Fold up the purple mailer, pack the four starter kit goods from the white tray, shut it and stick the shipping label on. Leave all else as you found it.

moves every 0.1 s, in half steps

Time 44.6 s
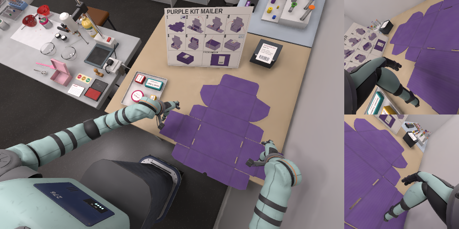C570 R567676262494599490549512586081t513490603i518589604m503590605e526639181 L471678313491599492425488435081t513510603i518411604m503410605e387651289

hold
hold
R510506502 L499506506t500496501i500504501m500504500e499492514
R522518504 L502516513t500490501i500510501m500510500e495482528
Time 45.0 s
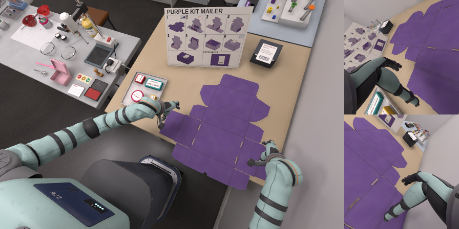C570 R569677263494599490549512586081t513490603i518589604m503590605e526639182 L472679314491599492425488435081t513508604i518414605m503413605e387651291

R525522507500498500500 L505520515t500489501i500512501m500512500e497478530
R525520507 L503520517t500489500i500511500m500512500e497478526
R523520506 L503518515t500493500i500503500m500502500e501486516
R524518504 L503518515t500499500m500501500
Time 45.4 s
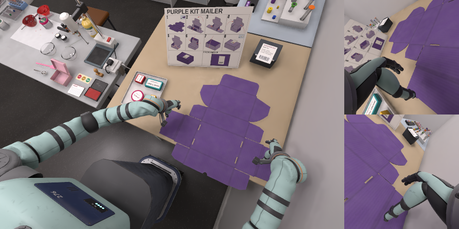C570 R575683264493599490548512587081t513490603i518589604m503590605e526640187 L473684318491599492425488435060t513496605i518425606m503423605e386647296

R524520504 L503518515t500496500i500501500m500501500
R523520506 L504518513t500487500i500509500m500506500
R523524506498500498500 L504522513t500499500i500501500m500502500
R521526506 L502524513t500497500i500502500m500502500
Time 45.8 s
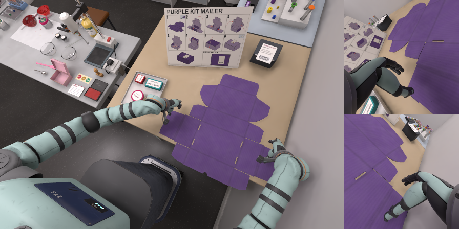C570 R581689266494599489548513587081t513490603i518589604m503590605e526640193 L475690321491599492425488435050t513490605i518428606m504427605e387646296

R511534504 L500534510t500506500i500497500
R502540502 L499540504
R498532500 L498532500
R496520499 L498522500
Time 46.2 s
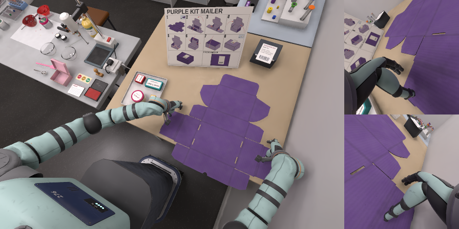C570 R582697266494599489548513587081t513490603i518589604m503590605e525642197 L475698322491599492425488435055t513495605i518427606m504427605e388647295

R498508498 L496510499
R498500500
hold
hold
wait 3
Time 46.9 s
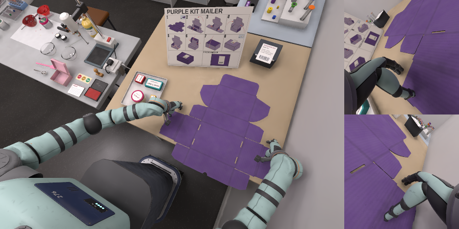C570 R582698267494599489548512587081t513490603i518589604m503590605e525642198 L475699322491599492425488435056t513495605i518426606m504427605e388647294

L496494497
hold
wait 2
R496496497 L498498500
R496498497 L496500499
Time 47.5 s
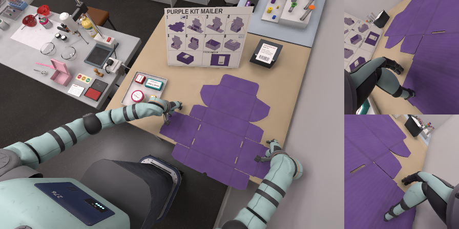C570 R582698266494599489548512587081t513490603i518589604m503590605e525642198 L475699322491599492425488435056t513495605i518426606m504427605e388647294

R496500497 L496500497
R496502499 L498502498
L498502500
R498502500 Lm500499500
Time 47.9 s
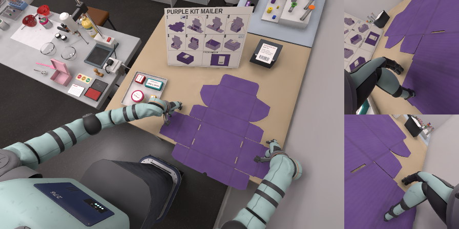C570 R582698266495599489549512587081t513490603i518589604m503590605e524642198 L474699322491599492425488435056t513495605i517426606m503427605e388647294

L498504500
Rm500499501 L498504500500500502500
R498504500
Li501500499
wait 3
